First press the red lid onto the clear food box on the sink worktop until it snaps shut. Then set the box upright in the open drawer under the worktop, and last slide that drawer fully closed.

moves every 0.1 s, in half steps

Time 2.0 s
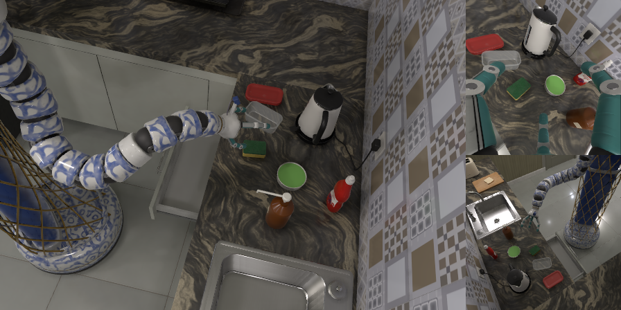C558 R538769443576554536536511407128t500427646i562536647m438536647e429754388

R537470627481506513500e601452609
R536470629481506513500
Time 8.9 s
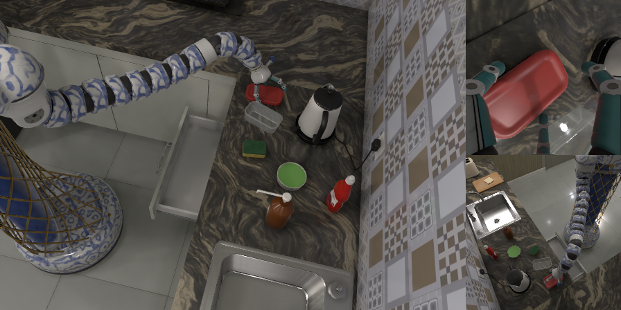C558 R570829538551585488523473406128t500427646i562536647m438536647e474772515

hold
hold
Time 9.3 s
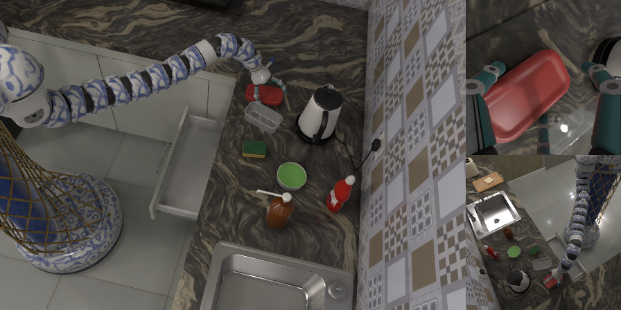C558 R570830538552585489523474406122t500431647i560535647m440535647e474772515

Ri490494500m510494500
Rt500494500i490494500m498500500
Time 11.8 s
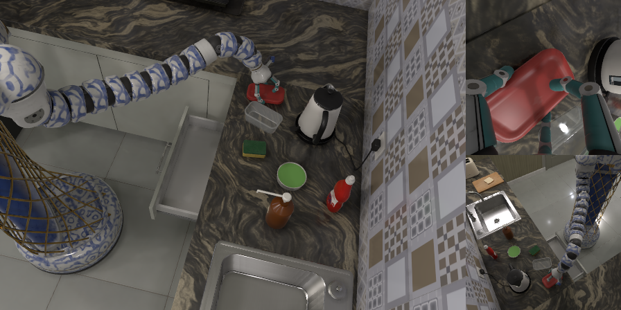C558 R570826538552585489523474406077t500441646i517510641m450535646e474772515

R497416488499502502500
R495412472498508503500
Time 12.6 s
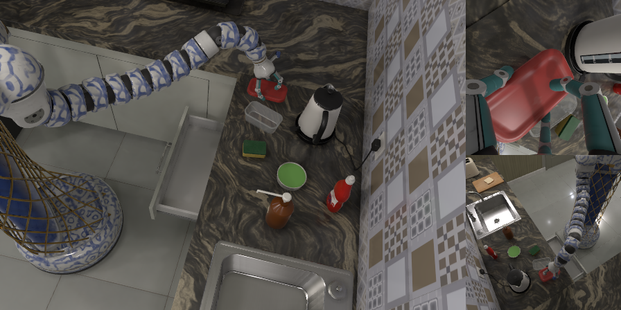C558 R569810527547587483514474404077t500441646i517510641m449535646e476762512

hold
R497498500
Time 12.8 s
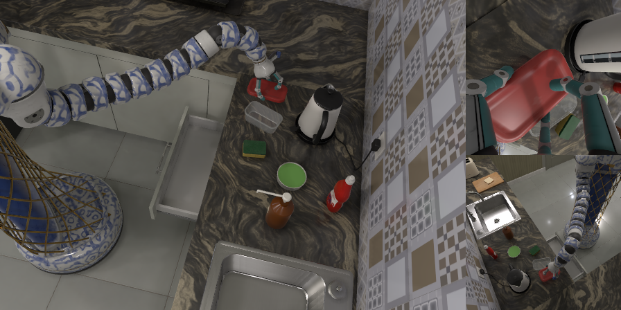C558 R569810527546587483513474404078t500441646i517510641m449535646e476761512

hold
R497498490499502502500
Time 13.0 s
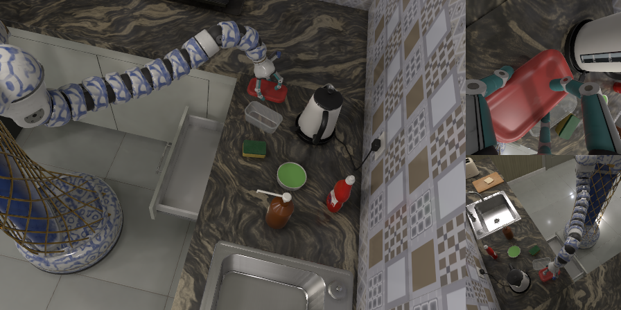C558 R569810527546587483513474404078t500441646i517510641m449535646e476761513

R495500472498508503500
R493500448498514506500
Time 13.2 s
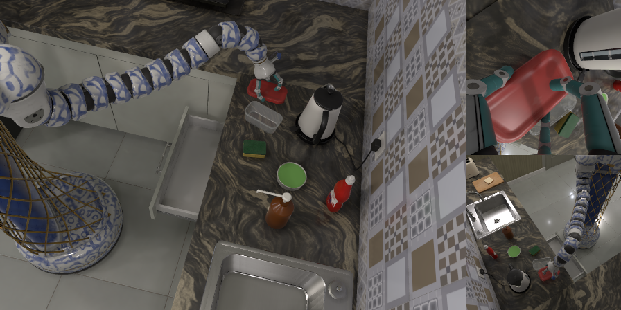C558 R569810524545587481511474404078t500441646i517510641m449534646e477761512

R491502430499522509500
R490500417499526509500
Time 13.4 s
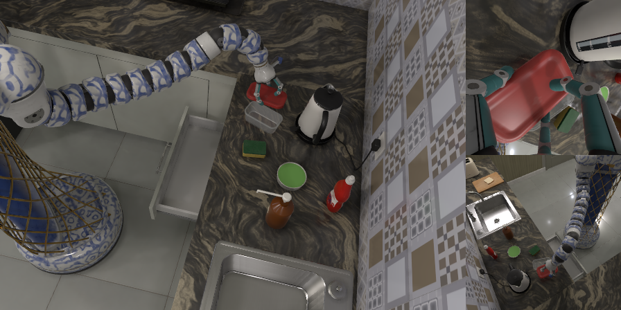C558 R568811518541588478506474404078t500441646i517510641m449534646e477761510

R492500411497528510500e519470474
R491502413497526510500e514458480
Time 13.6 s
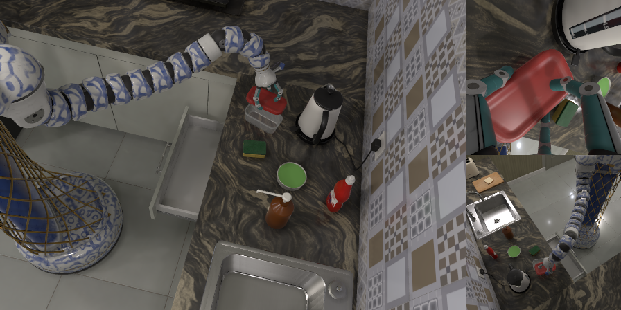C558 R568811510537589475499473404078t500441646i517510641m449534646e479761507

R491504423499520509500e507448490
R489508443498514506500e500460490
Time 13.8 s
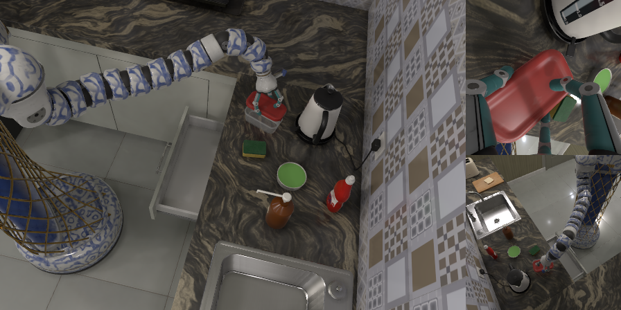C558 R567812503533590472494473404078t500441646i517510641m449534646e480757506

R491506461e497480493
R492512477e498500496
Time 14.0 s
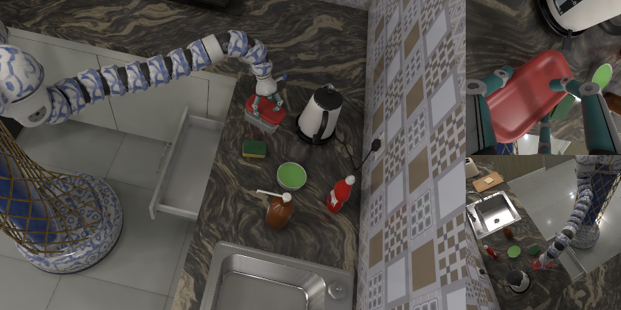C558 R566813500532590471492472404078t500441646i517510641m449534646e479755505

R495512489
R496514495
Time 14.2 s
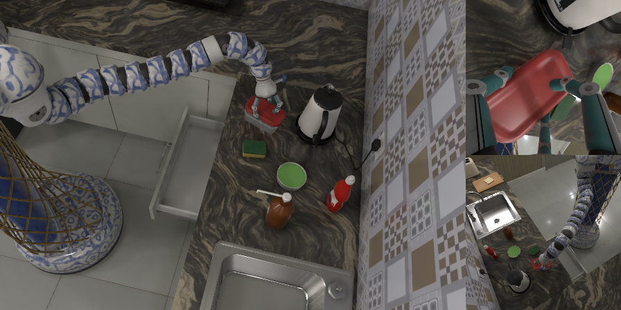C558 R566814499532590471492472404078t500441646i517510641m449534646e479755505

R498516499
R496514499
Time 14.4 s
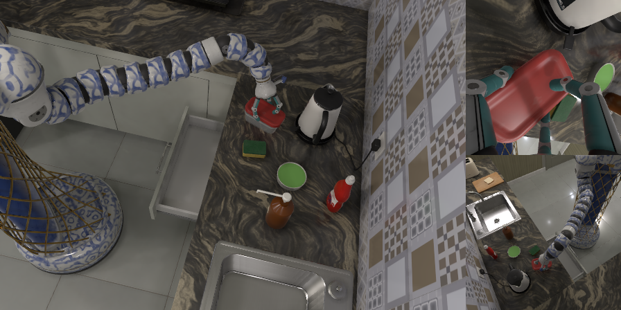C558 R566816499532590471492472404078t500441646i517510641m449534646e479756504

R493508495
R492502494
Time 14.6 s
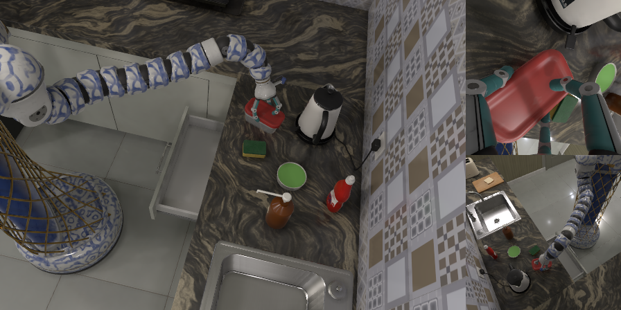C558 R566817499532590471492472404078t500441646i517510641m449534646e479758504

R491498491
R491500496504500498500e491510491
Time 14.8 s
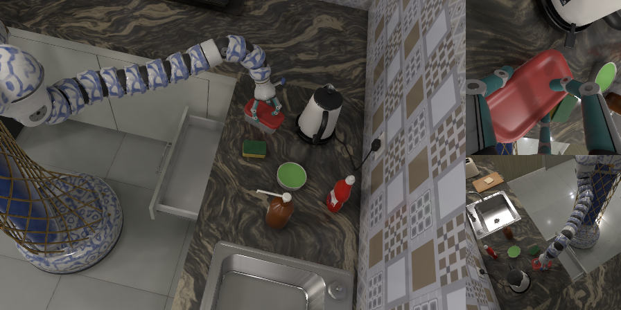C558 R565817498532590471492472404078t500441646i517510641m449534646e478759504

R490502497509500494500e481510489
R487502501512502494500e475500490
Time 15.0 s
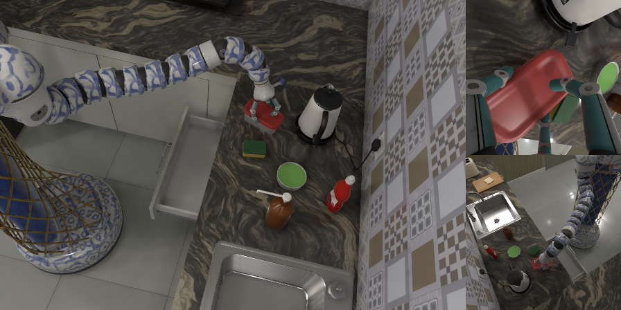C558 R565817498534591474492475403078t500441646i517510641m448534646e477760503

R485500504510502493500e471492499
R485502504507500493500e474500501
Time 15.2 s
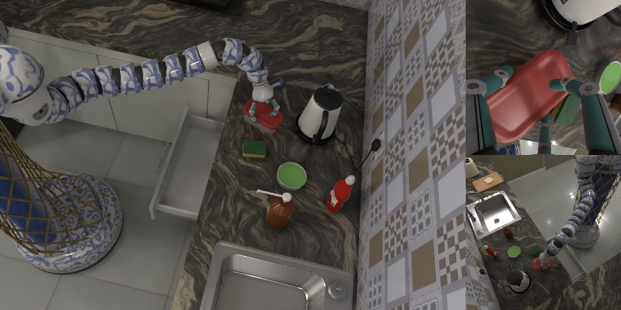C558 R564818498535591476490478403078t500441646i517510641m448534646e474760502

R487504505500500493500e477512505
R493504503497500490500
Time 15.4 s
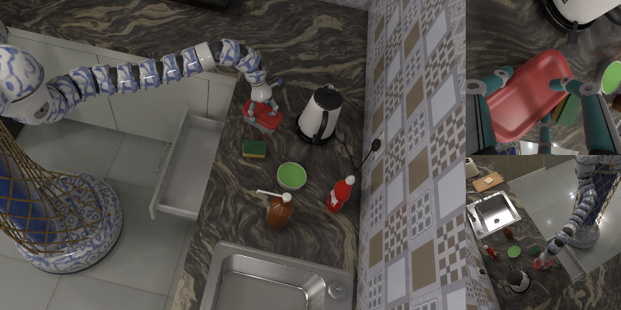C558 R563818499537590477490479403078t500441646i517510641m448534646e472760502

R496506502496500492500
R497508500496500495500
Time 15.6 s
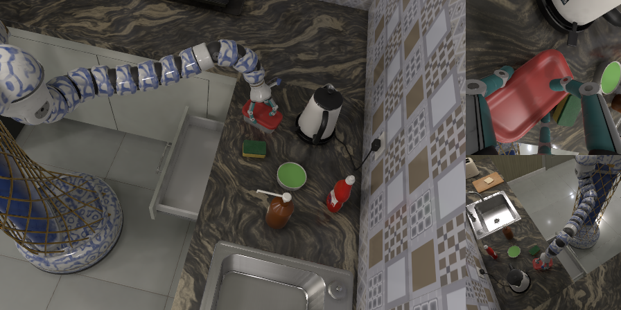C558 R563819499539589476490478403078t500441646i517510641m448534646e471762503

R496512499
R496512499498500499500
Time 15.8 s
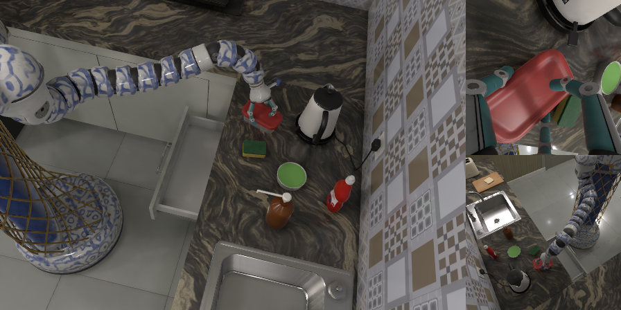C558 R563819499539588475489478403077t500441646i517510641m449535646e470763503

R496512499
R497512500
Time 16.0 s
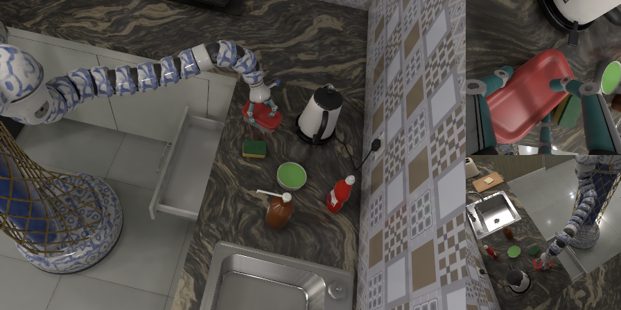C558 R563820499540588475489478403077t500441646i517510641m449535646e470764503

hold
hold
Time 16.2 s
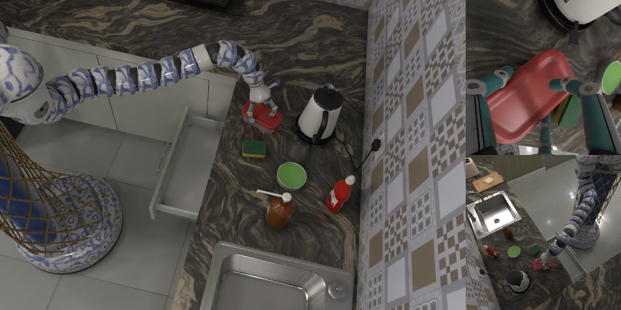C558 R563820499539588475489478403077t500441646i517510641m449535646e470764503

hold
R498508499
Re504526491
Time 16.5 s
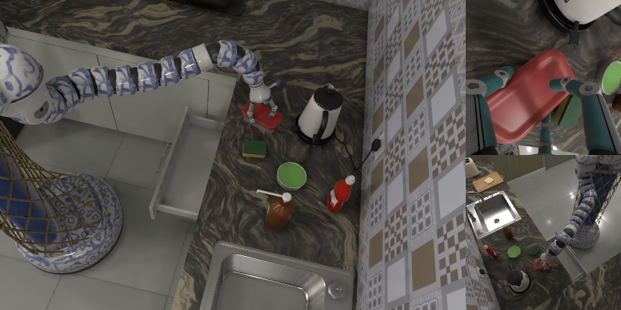C558 R563820499539589475489478403077t500441646i517510641m449536646e470764503

Re506540482
Re509548477
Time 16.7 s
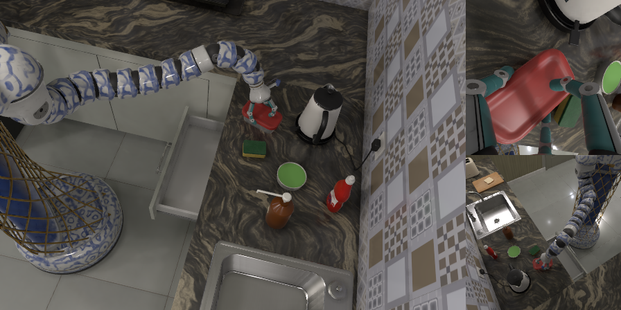C558 R563820499539589475489478403077t500441646i517510641m450535646e471766502

Re510548475
hold
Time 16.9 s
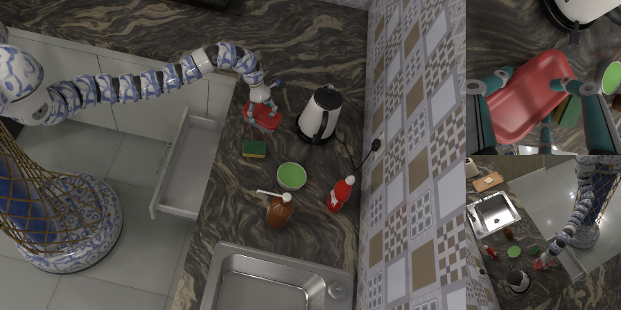C558 R563820499539589475489477403077t500441646i517510641m450535646e472769500

Re510538480
Re511538481
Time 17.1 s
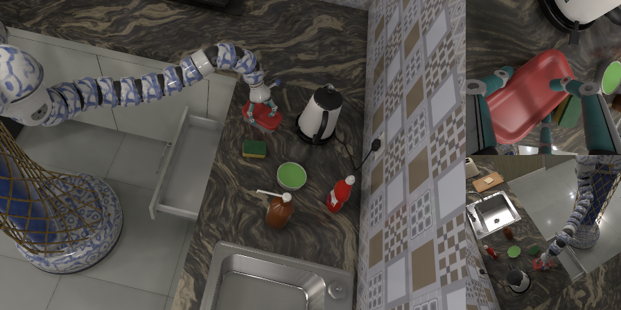C558 R563820499539589475489477403077t500441646i517510641m450535645e473771499

hold
Re510534483
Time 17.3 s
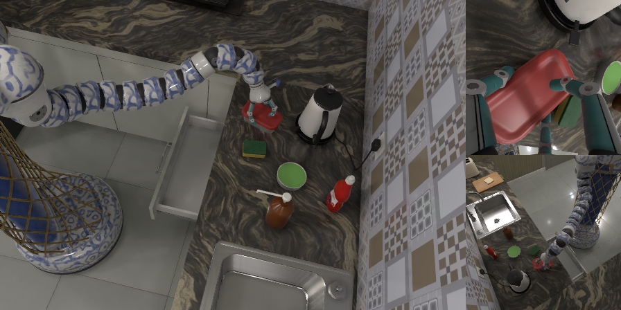C558 R563820499539589475489477403077t500441646i517510641m450536645e474773498

hold
Re510532485
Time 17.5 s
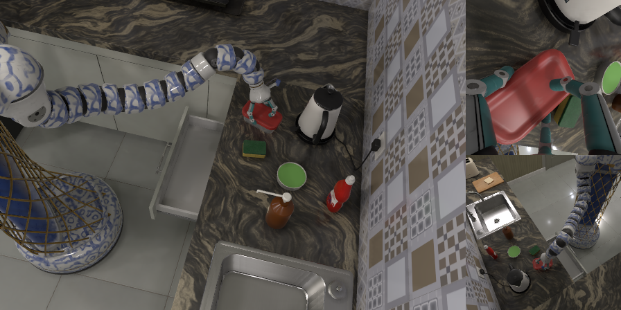C558 R563820499539589475490477403077t500441646i517510641m450536645e475775497

hold
Re507526490
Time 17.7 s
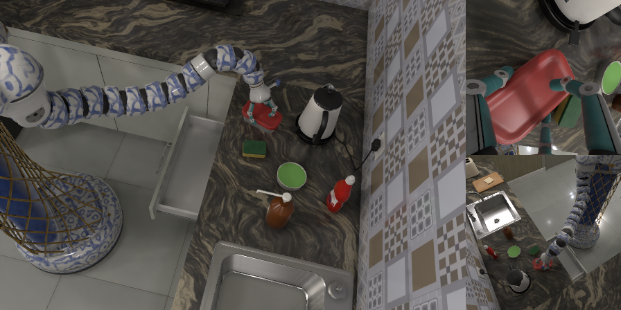C558 R563820499539589475489477403077t500441646i517510641m450536645e476777496

hold
Re507526493
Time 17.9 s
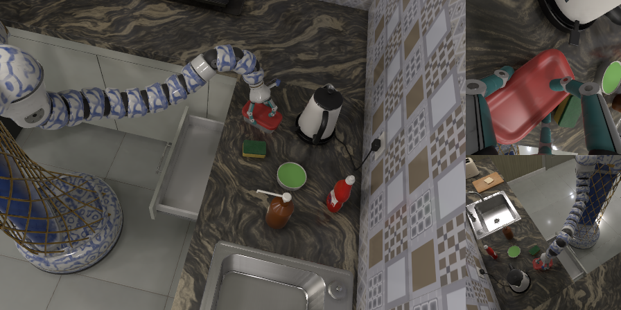C558 R563820499539589475489477403077t500441646i517510641m450536645e476778496

hold
Rm517470498
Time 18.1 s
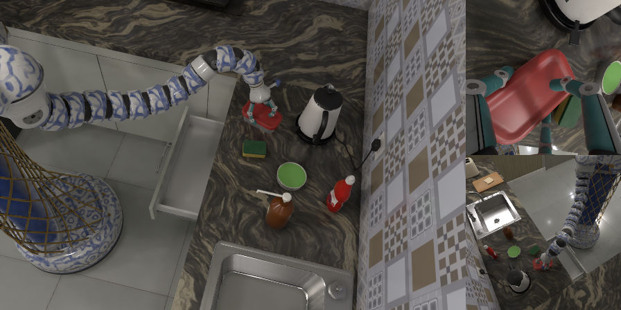C558 R563820499539589475489477403077t500441646i517510641m450536645e477779496

hold
hold
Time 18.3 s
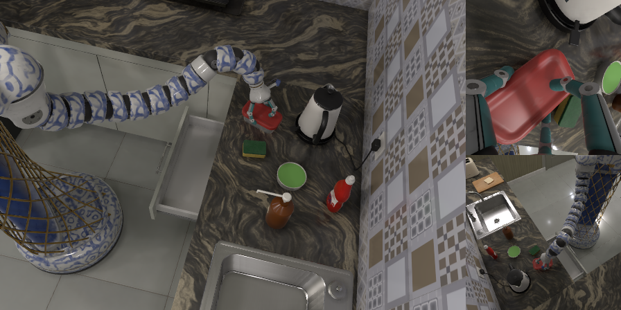C558 R563820499539589475489477403077t500441646i517510641m450535645e477779496

R497506500e501520496
hold
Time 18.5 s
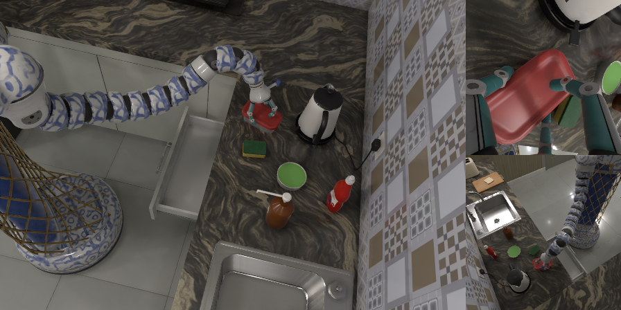C558 R563820499539589475489477403077t500441646i517510641m450535645e477779496

hold
R498508499
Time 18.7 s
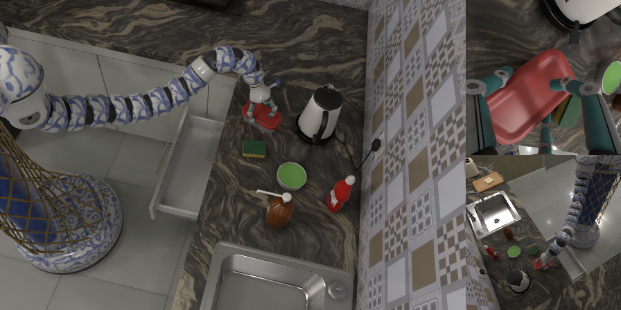C558 R563820499539589475489477403077t500441646i517510641m450536645e477780496

hold
R497506500
hold
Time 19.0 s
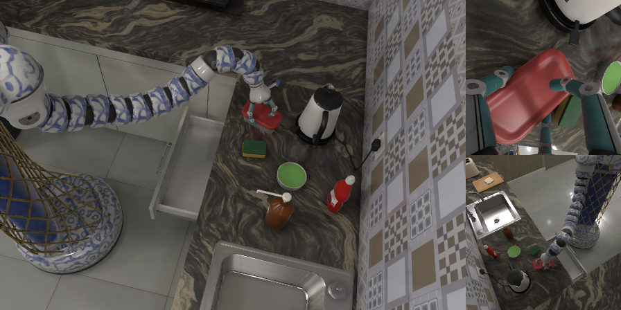C558 R563820499539589475489477403077t500441646i517510641m450535645e477780496

hold
hold
R498508499
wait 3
Re497510498
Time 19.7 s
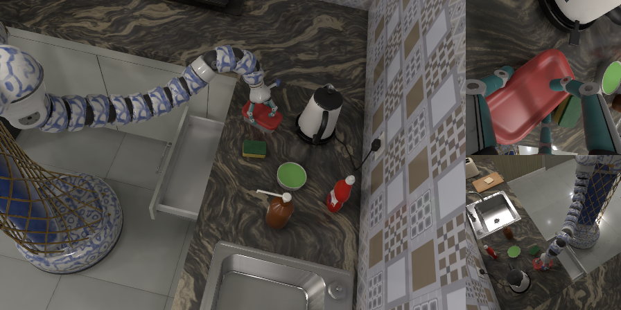C558 R563820499539589475490477403077t500441646i517510641m450535645e477780496

Re494514498
R497506500e495512497
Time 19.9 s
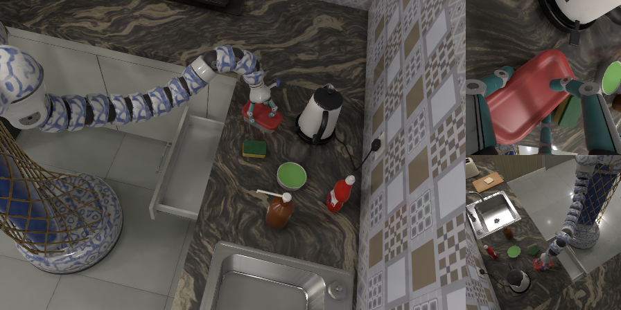C558 R563820499539589475490477403077t500441646i517510641m450535645e477780496

Re497510498
R498504499e494490484
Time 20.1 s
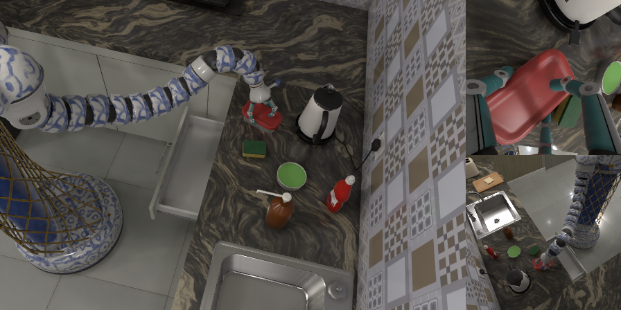C558 R563820499539589475489477403077t500441646i517510641m450535645e477780496

R493486500e490472480
R484464501500498497500e482464484
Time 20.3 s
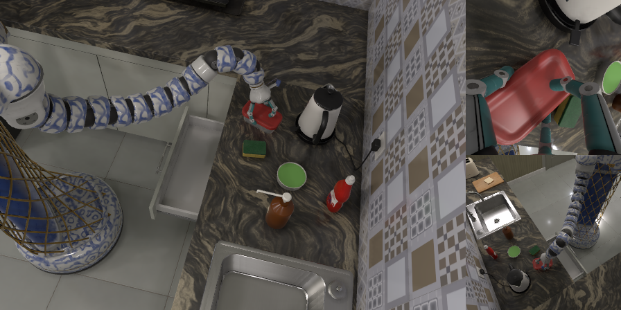C558 R563821499538589475489477403077t500441646i517510641m450536645e478780496

R464436506501490496500m523480499
R436412514499482494500
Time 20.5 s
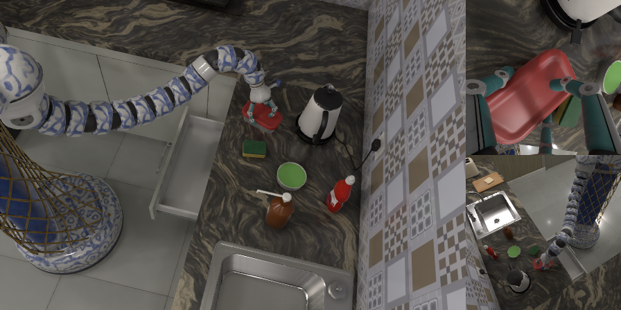C558 R563820499538589475490477403077t500442646i517510641m451537645e478779495

R403406522500468493500
R377414525501460496500m519476499
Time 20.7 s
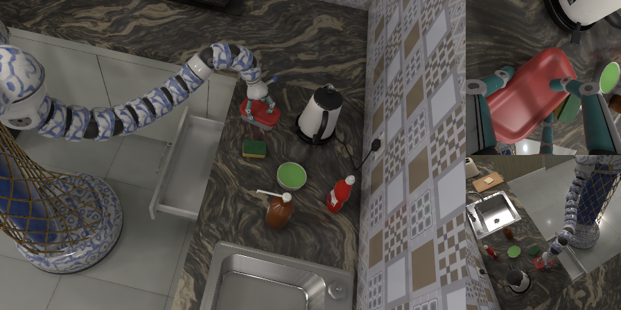C558 R558814501541588477496477403076t500442646i517510641m454539646e472778497

R365454527501454498500
R375488527499454502500
